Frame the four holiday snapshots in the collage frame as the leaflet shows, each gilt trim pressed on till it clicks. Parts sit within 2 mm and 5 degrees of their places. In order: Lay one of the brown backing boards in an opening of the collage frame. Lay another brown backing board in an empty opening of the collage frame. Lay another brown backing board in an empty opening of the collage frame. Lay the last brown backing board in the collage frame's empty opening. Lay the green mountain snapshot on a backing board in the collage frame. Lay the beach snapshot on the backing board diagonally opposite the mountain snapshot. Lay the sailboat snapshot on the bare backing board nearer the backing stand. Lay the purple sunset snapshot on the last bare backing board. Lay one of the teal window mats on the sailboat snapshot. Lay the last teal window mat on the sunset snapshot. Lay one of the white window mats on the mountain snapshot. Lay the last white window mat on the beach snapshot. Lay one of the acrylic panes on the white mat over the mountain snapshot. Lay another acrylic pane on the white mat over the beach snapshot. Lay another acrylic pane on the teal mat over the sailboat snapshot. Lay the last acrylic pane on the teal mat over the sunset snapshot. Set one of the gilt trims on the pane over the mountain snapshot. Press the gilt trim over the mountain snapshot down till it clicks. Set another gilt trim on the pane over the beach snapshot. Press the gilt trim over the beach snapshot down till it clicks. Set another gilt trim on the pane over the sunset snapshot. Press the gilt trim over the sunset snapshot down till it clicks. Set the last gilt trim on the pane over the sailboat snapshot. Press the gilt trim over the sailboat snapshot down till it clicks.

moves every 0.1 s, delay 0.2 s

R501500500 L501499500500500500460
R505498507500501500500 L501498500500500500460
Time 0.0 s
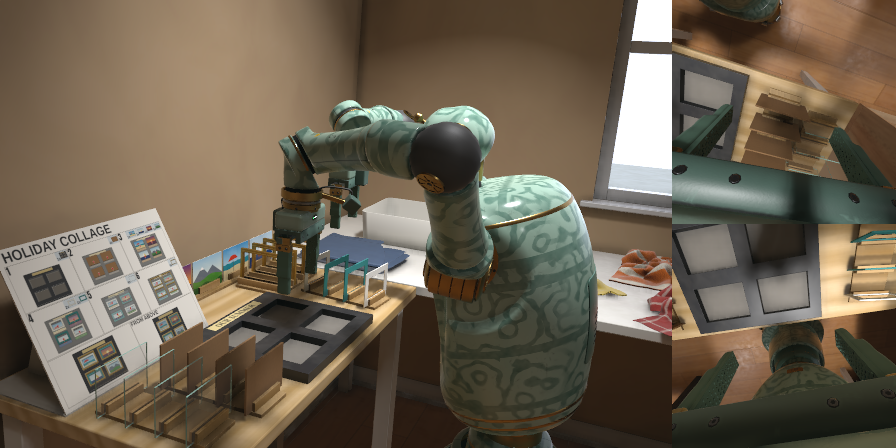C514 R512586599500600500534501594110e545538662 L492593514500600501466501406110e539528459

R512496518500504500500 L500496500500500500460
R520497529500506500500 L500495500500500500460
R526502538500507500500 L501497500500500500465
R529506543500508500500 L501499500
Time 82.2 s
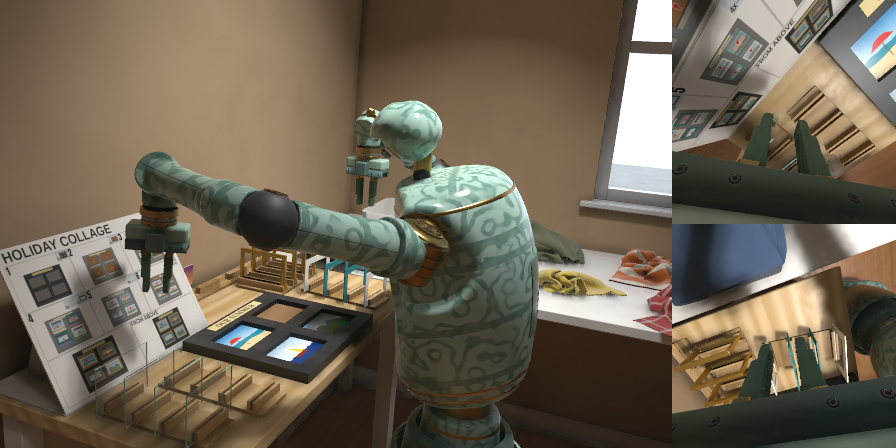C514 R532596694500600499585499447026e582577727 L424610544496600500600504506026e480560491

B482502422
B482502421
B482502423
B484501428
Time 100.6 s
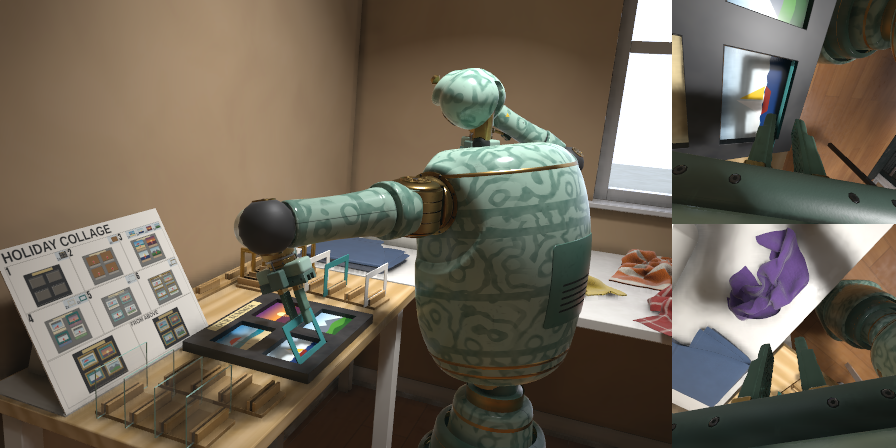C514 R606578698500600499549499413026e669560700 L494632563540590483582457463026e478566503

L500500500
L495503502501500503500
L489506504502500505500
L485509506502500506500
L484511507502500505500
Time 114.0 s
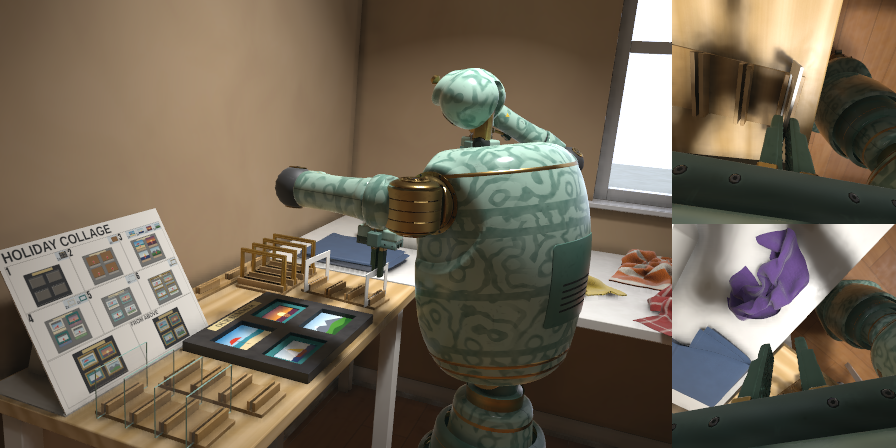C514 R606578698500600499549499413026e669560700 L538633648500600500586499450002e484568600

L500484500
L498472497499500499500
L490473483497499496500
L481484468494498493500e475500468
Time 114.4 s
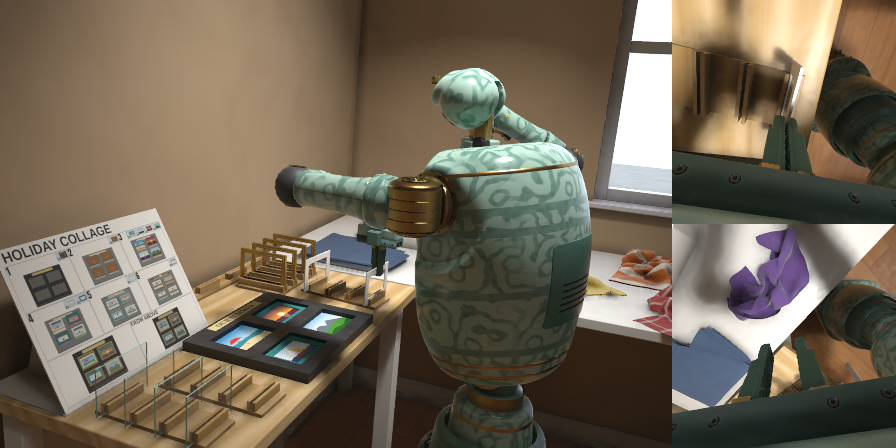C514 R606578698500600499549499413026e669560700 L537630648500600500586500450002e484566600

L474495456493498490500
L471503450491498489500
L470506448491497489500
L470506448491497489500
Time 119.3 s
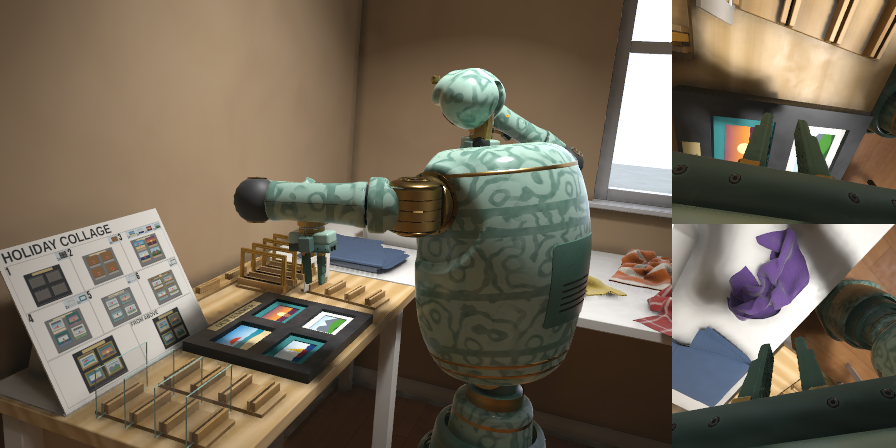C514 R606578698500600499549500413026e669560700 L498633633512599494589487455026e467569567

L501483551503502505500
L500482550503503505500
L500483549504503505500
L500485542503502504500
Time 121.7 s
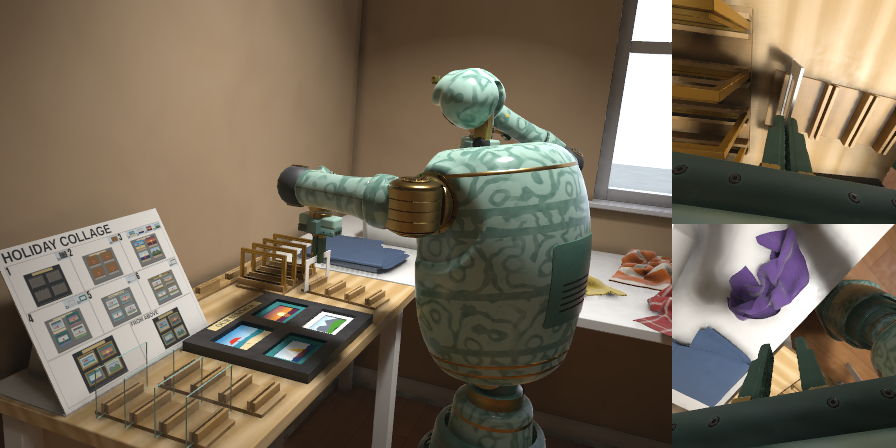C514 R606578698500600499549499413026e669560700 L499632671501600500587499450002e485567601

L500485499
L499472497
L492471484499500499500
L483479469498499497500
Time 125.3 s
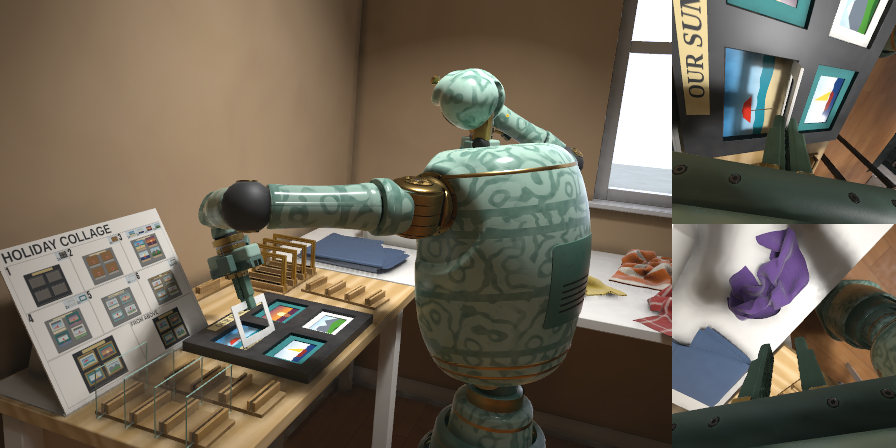C514 R606578698500600499549499413026e668560701 L465631577537590478582457463002e468563524

hold
hold
hold
L500500500
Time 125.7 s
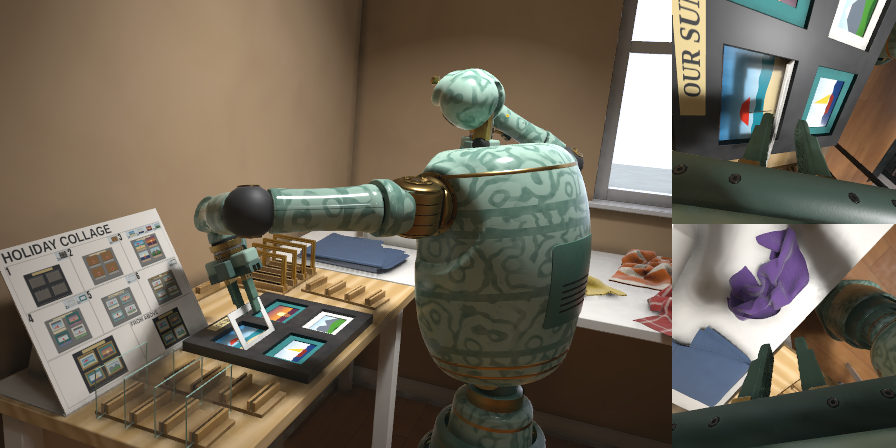C514 R606578698500600499549499413026e669560701 L465633576540590483582457463026e469564520

L495502502501500503500
L489505504502500505500
L485509506502500506500
L484511507502500505500
L486514506503500505500
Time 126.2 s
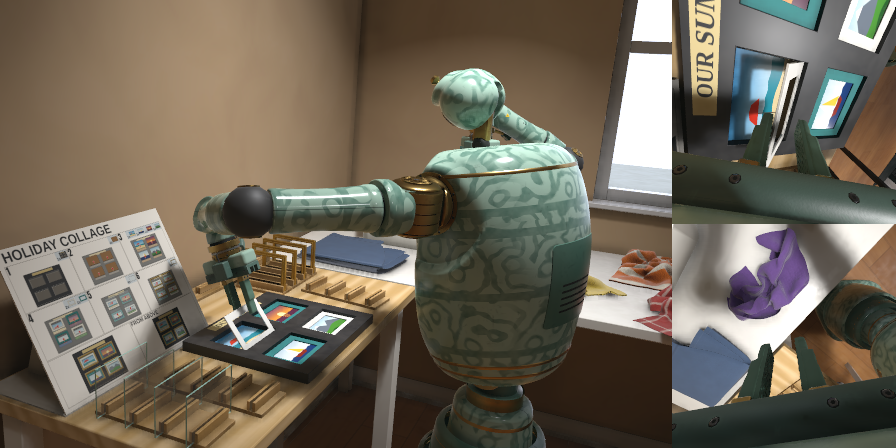C514 R606578698500600499549500413026e669560701 L462634577536592485584461462026e469565521

L490516504503500505500
L495517502503500506500
L495516502503500506500
L492510503503500506500
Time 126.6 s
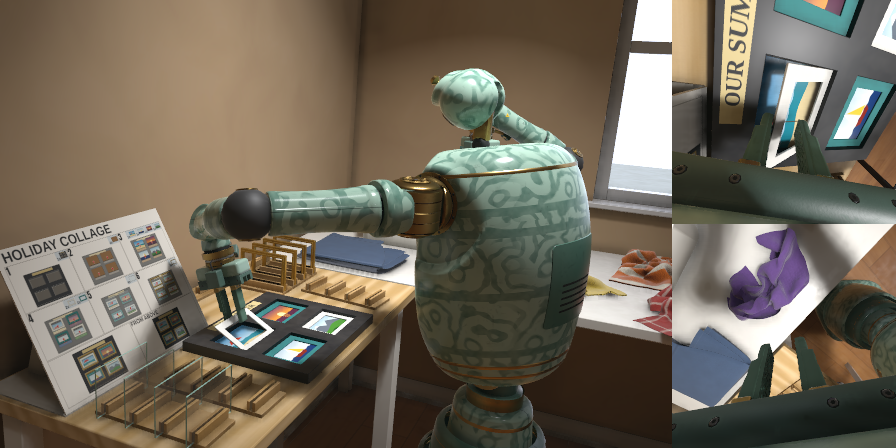C514 R606578698500600499549500413026e669560701 L457640579529595488586468461026e468566523

L488503505503500506500
L491499504502500504500
hold
L500499500500500501500
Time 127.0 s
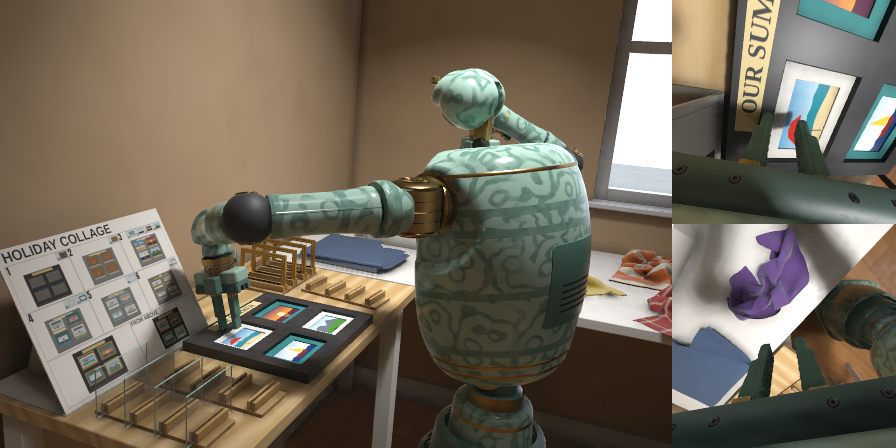C514 R606578698500600499549499413026e669560701 L453644581521597492589477460026e468568522

hold
hold
L499492485500500501500
L498485469501500502500
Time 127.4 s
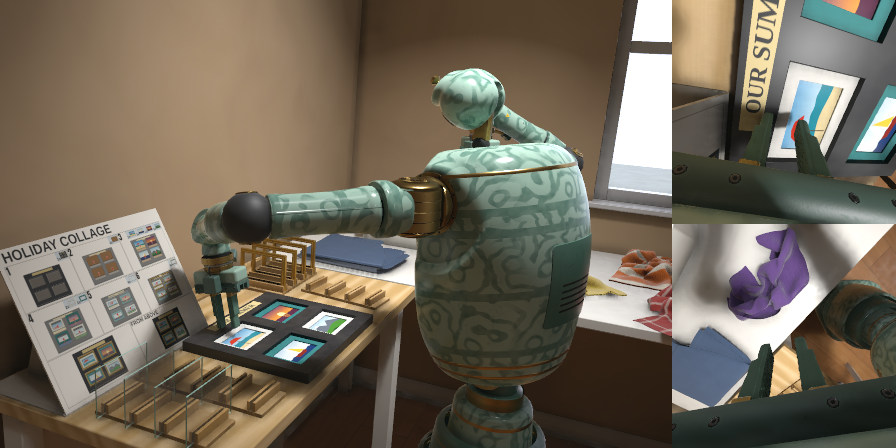C514 R606578698500600499549499413026e669560701 L453644581520598492589478460026e468568522

L496482455501500503500
L496484447501500503500
L495485444501500503500
L495486443501500503500
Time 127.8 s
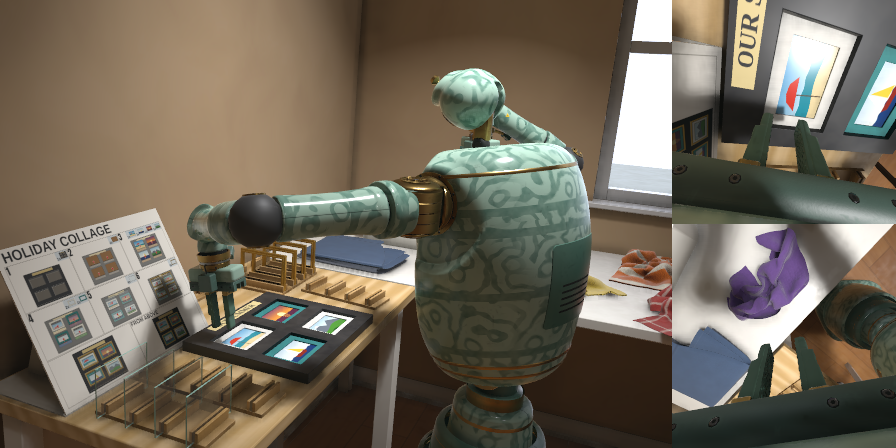C514 R606578698500600499549499413026e669560701 L452638568517598493590482460026e473566512

L495485443501500504500
L495485443501500504500
L495485443501500503500
L495485443501500503500e535504472
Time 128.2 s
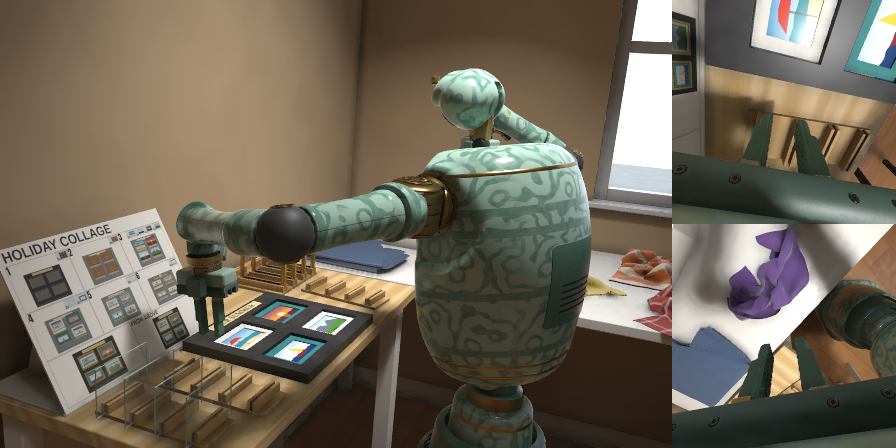C514 R606578698500600499549499413026e669560701 L449632544511599496591488459026e486566493

L495485443501500504500e534504477
L495485443501500504500e531502481
L495485442500500503500e527499485
L495486444500500503500e524497488
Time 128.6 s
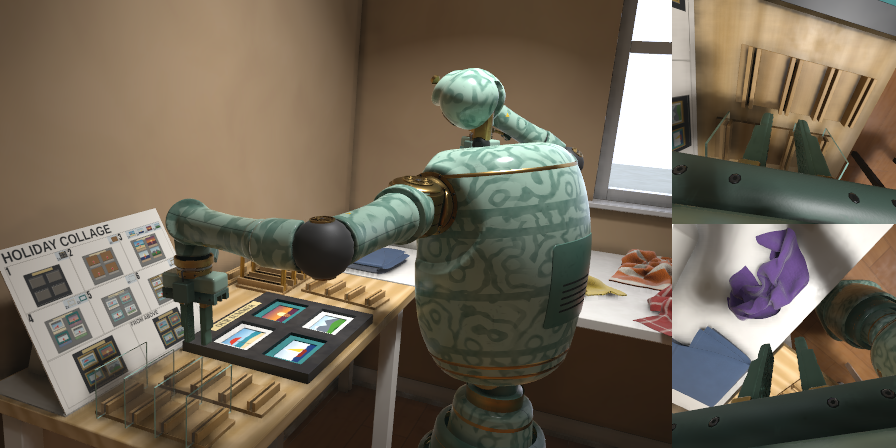C514 R606578698500600499549500413026e669560700 L447626521506600499591494459026e501567481

L495488451500500503500e520498491
L496490462500500503500
L498494479
L499497492
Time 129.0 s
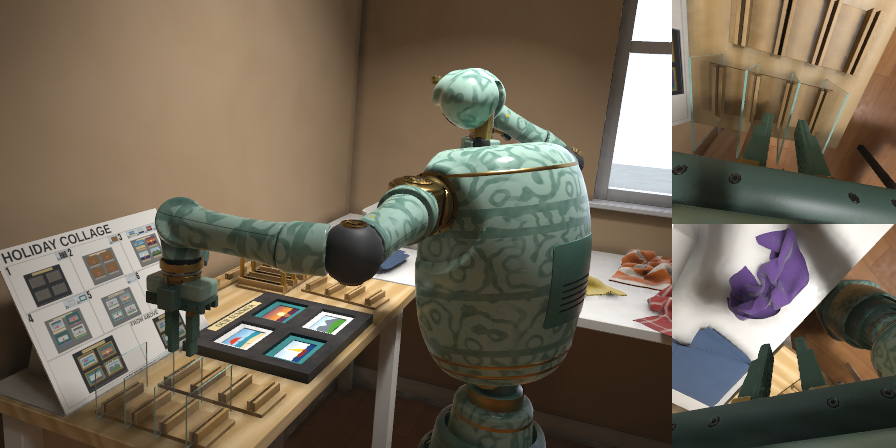C514 R606578698500600499549500413026e669560700 L445621499501600500591499459026e512567475

L499499499500500500500
hold
L501501500
L501508500
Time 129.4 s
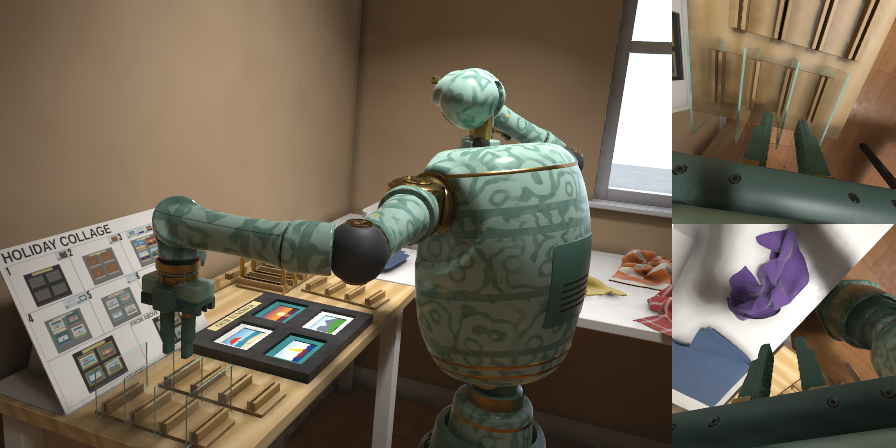C514 R606578698500600499549499413026e669560700 L444620496500600500591500459026e513566475

L501516501
L501521501
L502521500
L502519500501500500500
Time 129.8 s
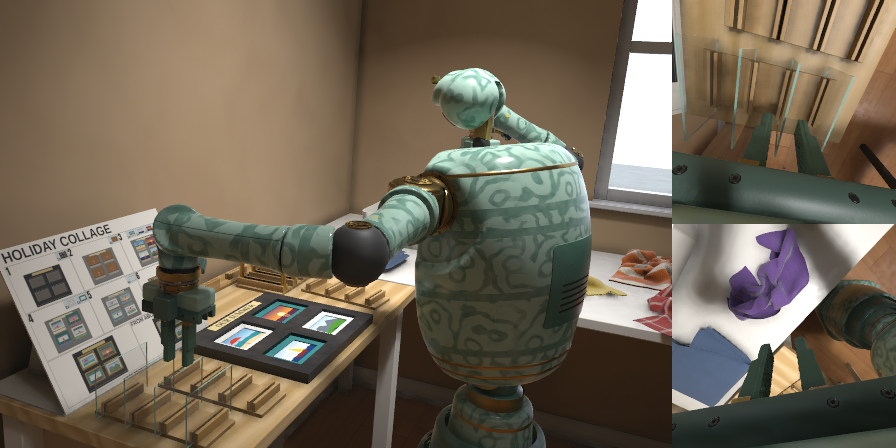C514 R606578698500600499549500413026e669560700 L445624496500600500591500459026e514567475

L501517500e501507500
L500510500e501506500
Le501504500
L501500500
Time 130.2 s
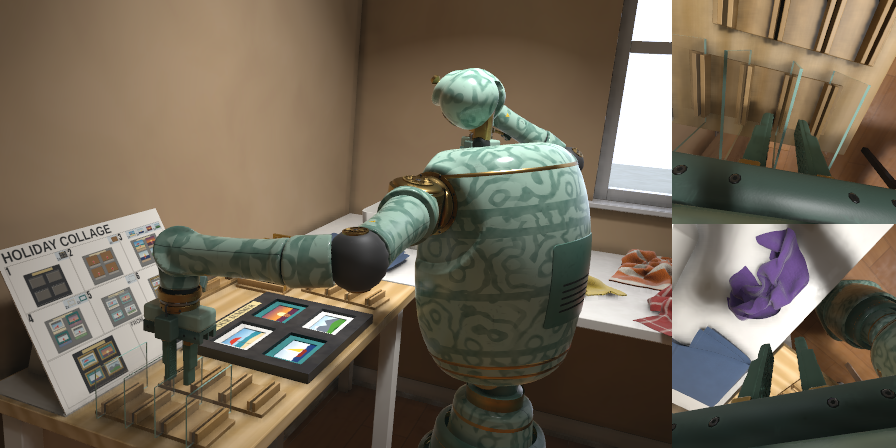C514 R606578698500600499549500413026e669560700 L445632496500600501591500459026e514569475

L501500500500500500474
hold
hold
hold
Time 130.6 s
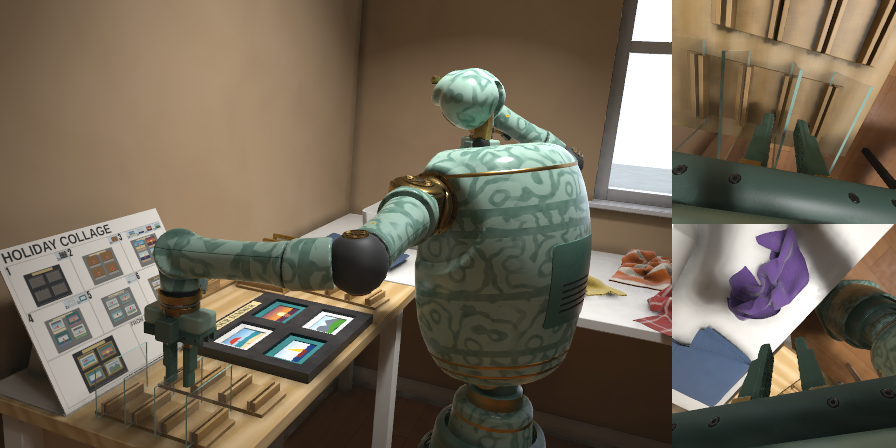C514 R606578698500600499549499413026e669560700 L445633496500600501591500459008e514571475

L500497500
L500485500
L501472502
L509472515499500498500
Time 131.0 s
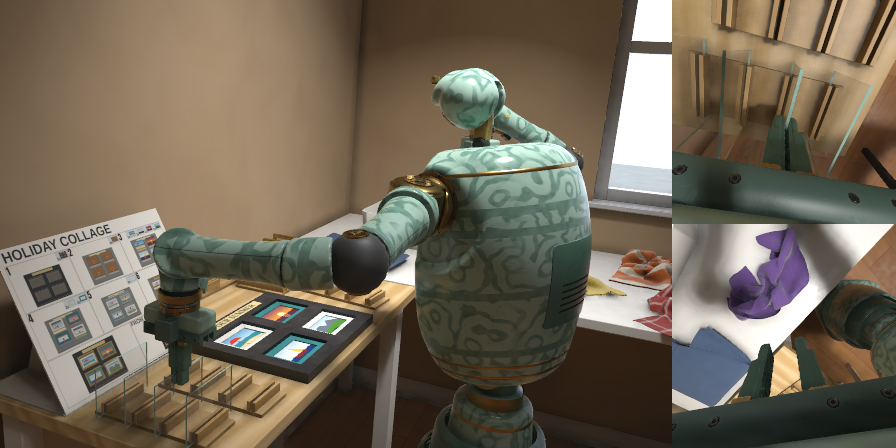C514 R606578698500600499549499413026e669560700 L445632496500600501591500459002e514570475

L518481529498500497500e499494500
L524492541497500496500e497498501
L527499547497500495500e492501503
L529502550497500494500e486502506
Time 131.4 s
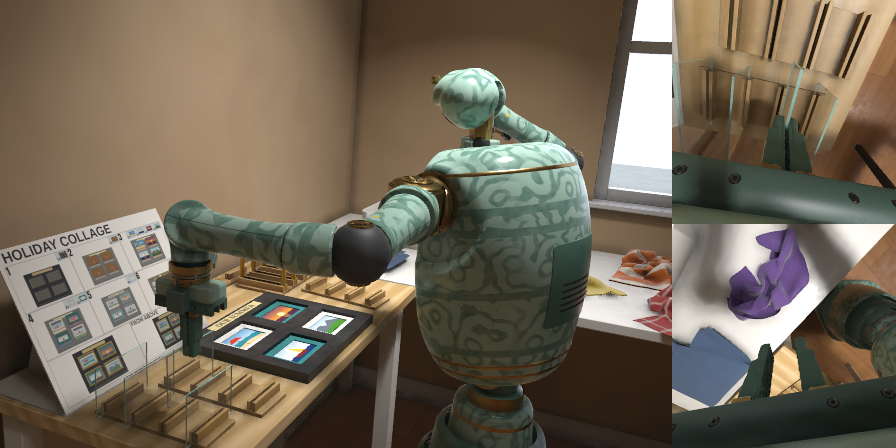C514 R606578698500600499549500413026e669560700 L450622504503600499591497459002e514567474

L530502550497500494500e482501508
L530503550497500494500e478501510
L530503550498500495500e474500514
L530503550498500495500e469500519
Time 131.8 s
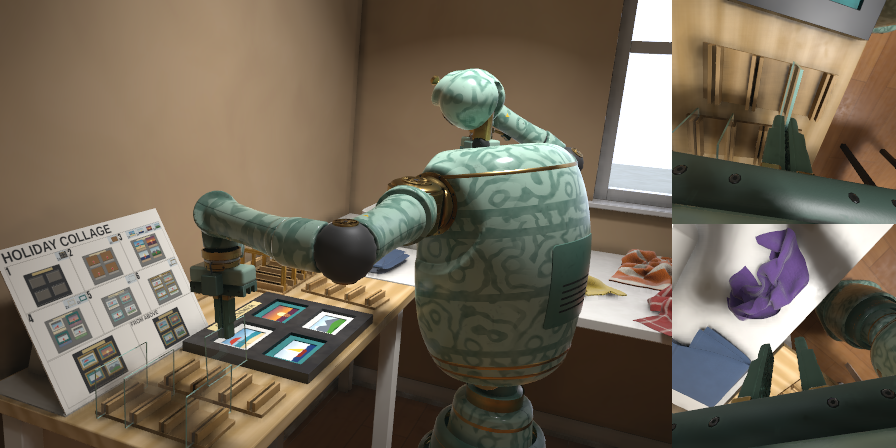C514 R606578698500600499549499413026e668560701 L462623524510599493591488459002e509567477

L531503551497500494500e465499521
L530502551497500494500
L530502550498501495500
L530502550498500495500
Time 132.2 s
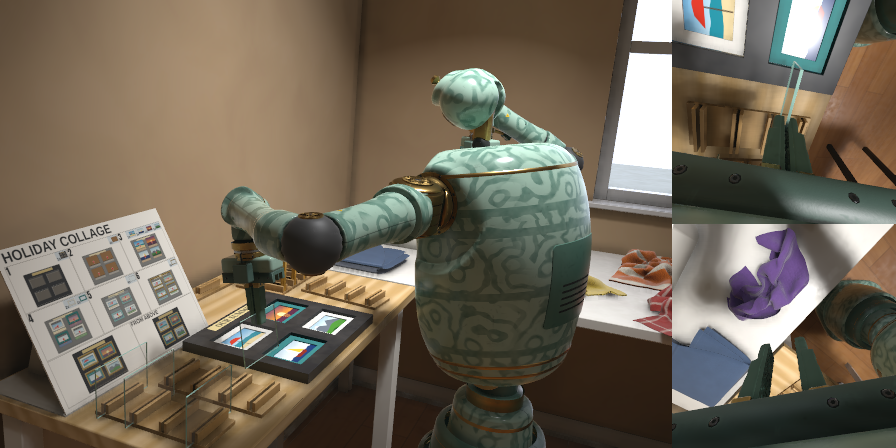C514 R606578698500600499549500413026e669560701 L475624545517598488589479460002e497567484

L531502550498500494500
L531502551497500494500
L531503550497500494500e465494557
L530502550498500495500e471497559
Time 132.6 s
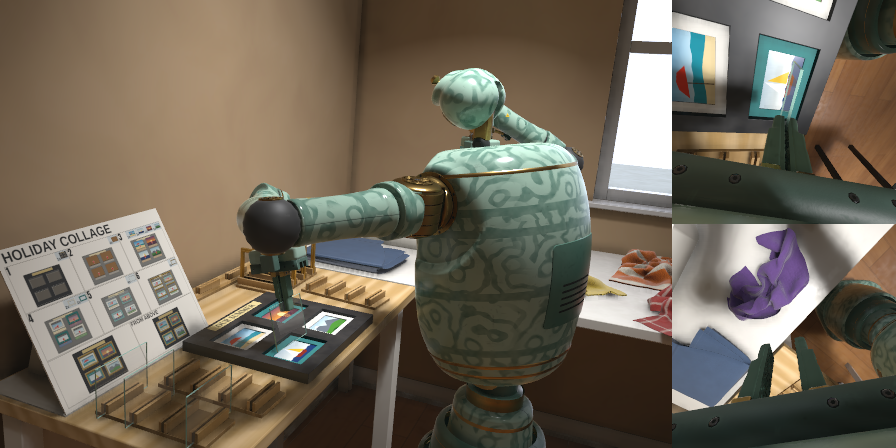C514 R606578698500600499549500413026e669560701 L487625565524596483587471461002e480565500

L530502550498500495500e477501562
L531502550498500494500
L530503549498500495500
L525502542498499496500
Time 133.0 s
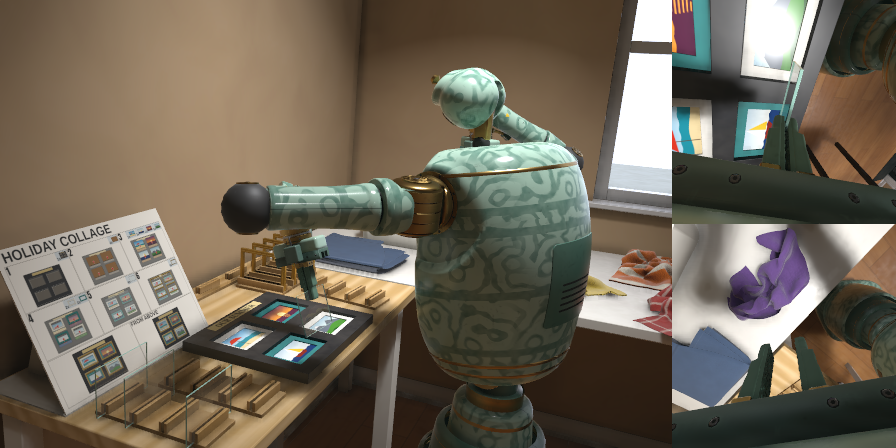C514 R606578698500600500549500413026e669559700 L499626585531593478585463462002e468564524

L520501533498499496500
L512501518
L505501507
hold
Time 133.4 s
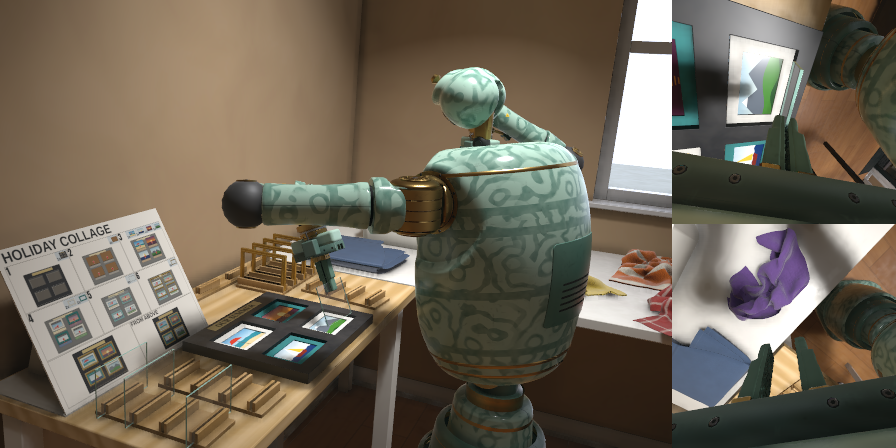C514 R606578698500600499549500413026e669559700 L509627601536590474582456464002e464567546

L500499500
hold
L500502500500501500500
L501505501
L502507502
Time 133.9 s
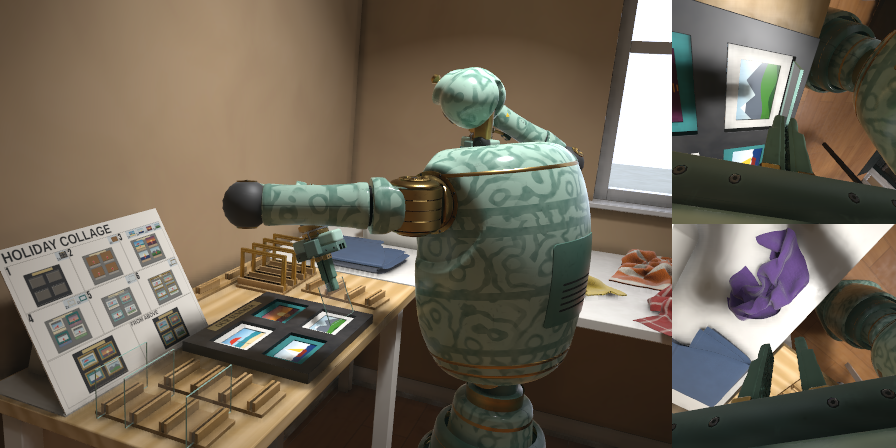C514 R606578698500600499549499413026e669559700 L509627602536590475582456464002e464568548

L502507502
L503505501
L503503500501500500500
L503503497505498499500
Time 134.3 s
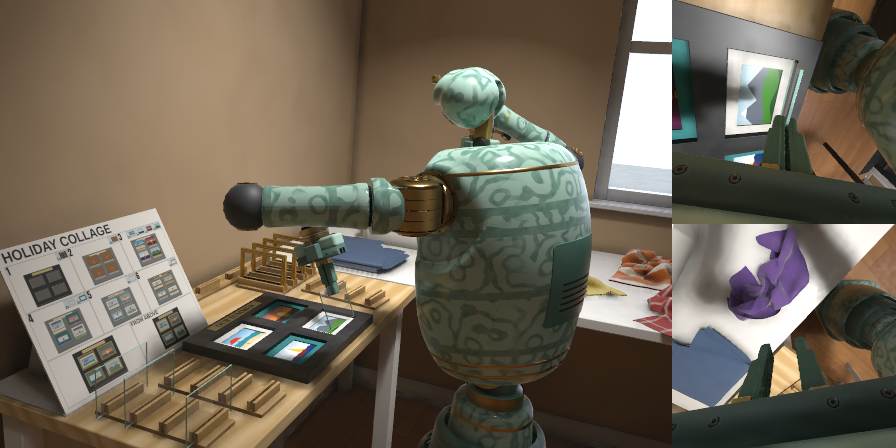C514 R606578698500600499549499413026e669559700 L510630602536590474582456463002e464569550

L502504495507496497524
L501502496506497497500
hold
hold
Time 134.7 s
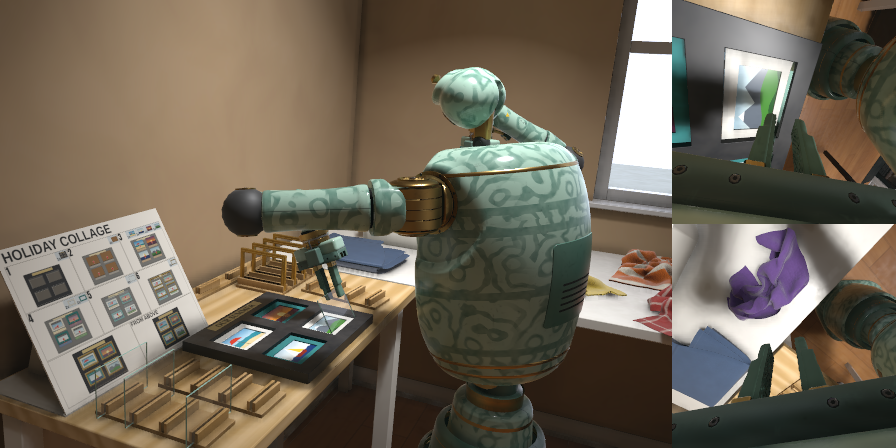C514 R606578698500600499549500413026e669559700 L511631601539590481582457463026e464571546

L500500500
L495503500501500503500
L488506502502500505500
L484508505502500505500
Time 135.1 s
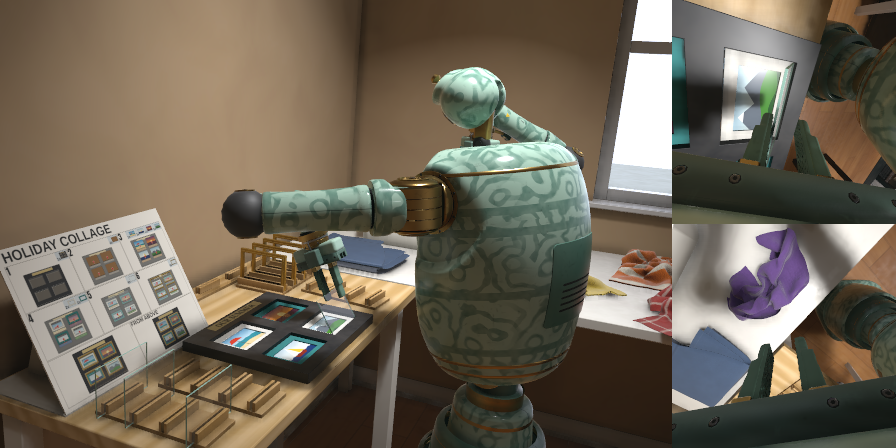C514 R606578698500600499549499413026e669559700 L510631601539590482582457463026e465571544

L483511506502500505500
L486514506503500505500
L490517504503500506500
L494519502502500506500
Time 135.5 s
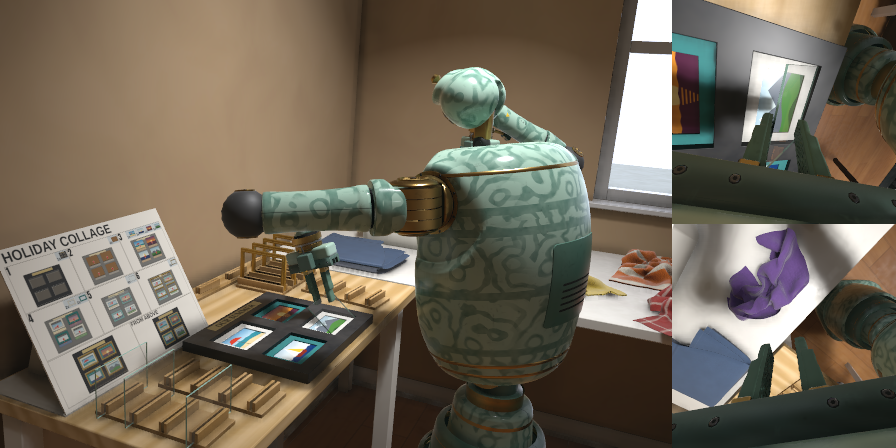C514 R606578698500600499549499413026e669559700 L504636603532593485585464461026e465571544

L495518502502500506500
L492511503503500506500
L490503505503500506500
L492499503502500504500
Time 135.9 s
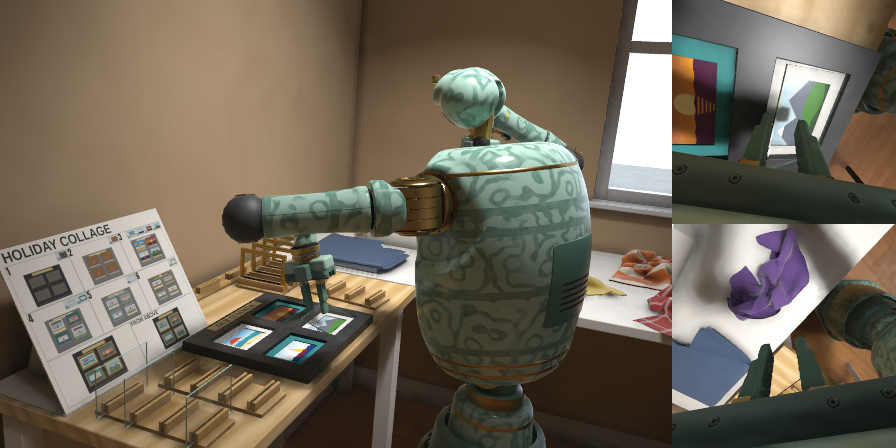C514 R606578698500600499549499413026e669559700 L501643605525596488588473460026e465574544

hold
hold
hold
L493493488500500501500
L484487474
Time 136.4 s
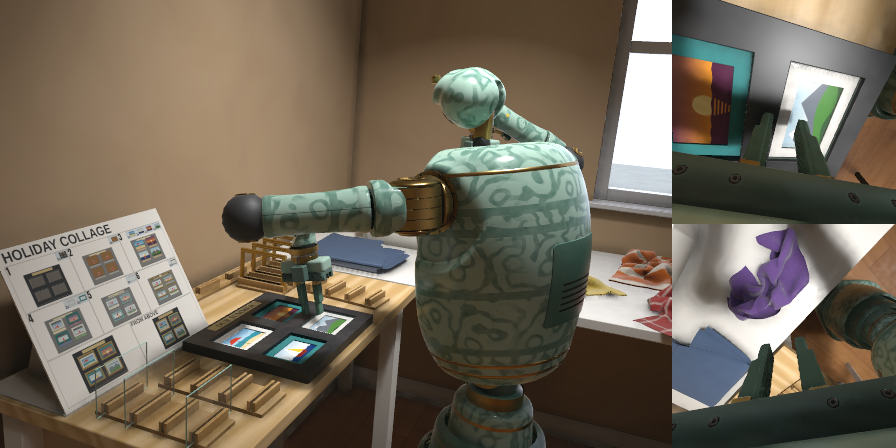C514 R606578698500600499549499413026e669559700 L498643606520598491589478460026e465573544

L475486461501500502500
L471489454501500503500
L470490451501500503500
L469489451501500503500
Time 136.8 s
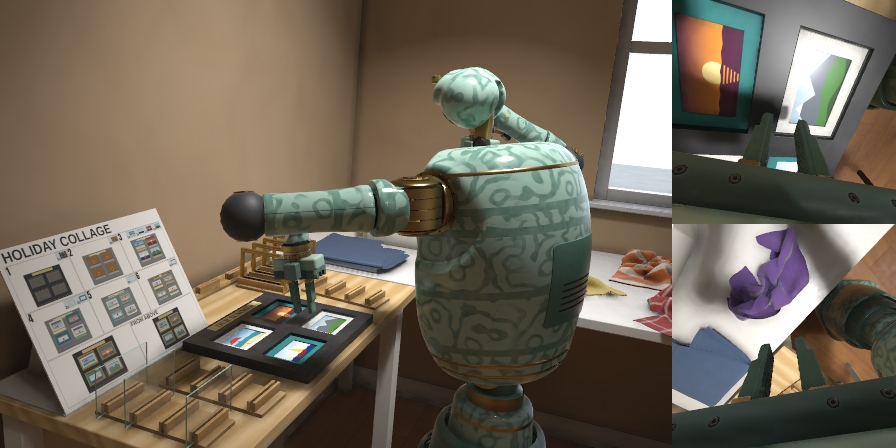C514 R606578698500600499549499413026e669559700 L492640597518598492589480460026e466570533

L469489451
L469490450500500503500
L469490450500500503500
L469490450500500503500
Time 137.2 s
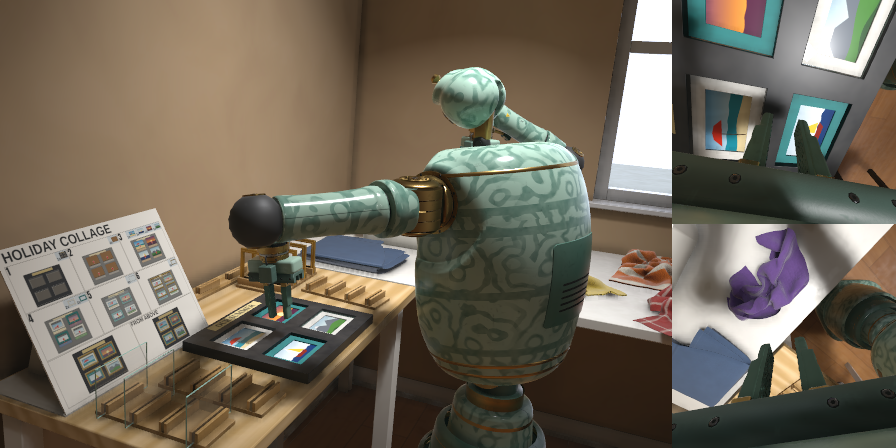C514 R606578698500600499549499413026e669559700 L479635577515599494590484459026e474566509

L469490450500500503500
L468490451500500503500e529503471
L468489450500500503500e526504476
L468489451500500503500e523504480
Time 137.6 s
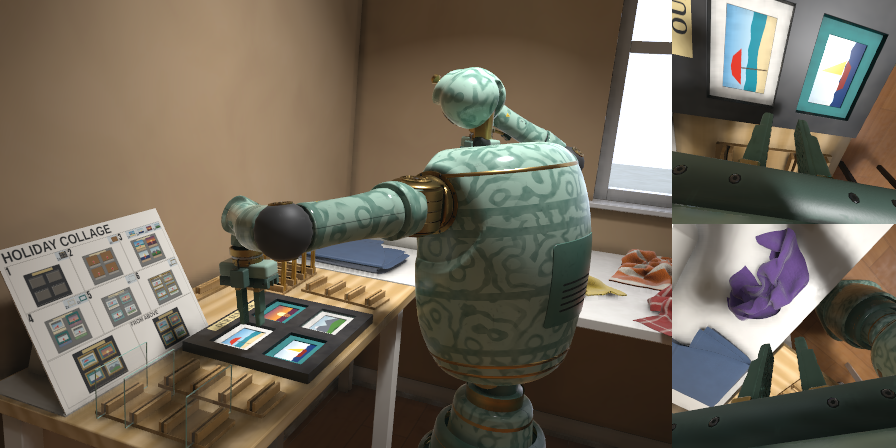C514 R606578698500600499549499413026e669559700 L467631556511599496591489459026e487565492

L469489450500500503500
L469490450500500503500
L469490450500500503500
L468490451500500503500e509499494
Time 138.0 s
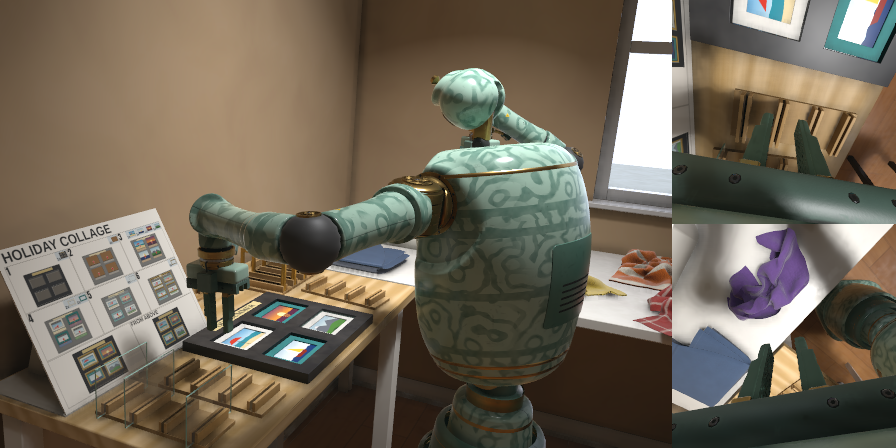C514 R606578698500600499549500413026e669560700 L453627536507600498591493459026e497566484

L468489450500500503500e505500497
L469489452500500503500e502499499
L474491458500500502500e499498501
L479493467500500502500
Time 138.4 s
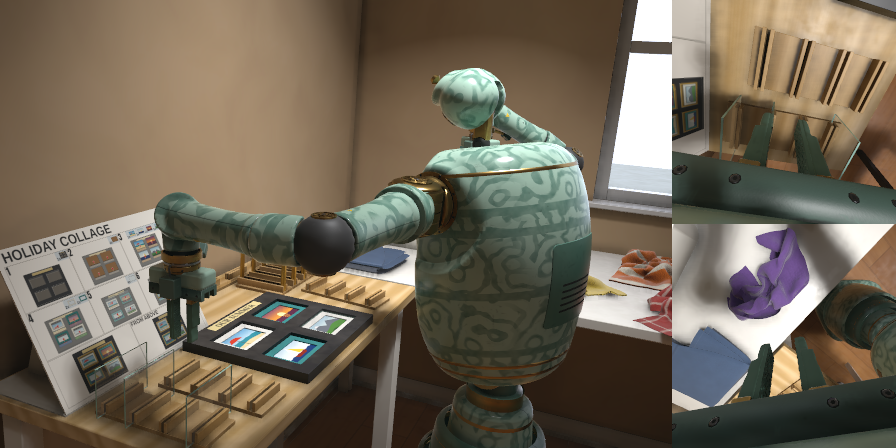C514 R606578698500600499549500413026e669560700 L440623516503600499591497459026e501566481

L488496481
hold
hold
hold
